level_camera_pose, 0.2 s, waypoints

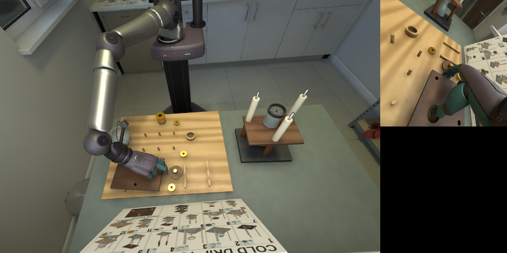R -181 632 250, 0 100 0, 99 0 -15, 83, tips 15 -2 124, 24 95 126, 6 96 125, -10 40 66, -22 39 60. Base. Camera 662, -4 82 58, 100 5 0
R455658313500600500599500485083t500500500i500500500m500500500r500500500l500500500 B500500500

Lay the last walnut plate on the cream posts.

R455658313500600500599500485071t500507500i500495500m500494500r500500499
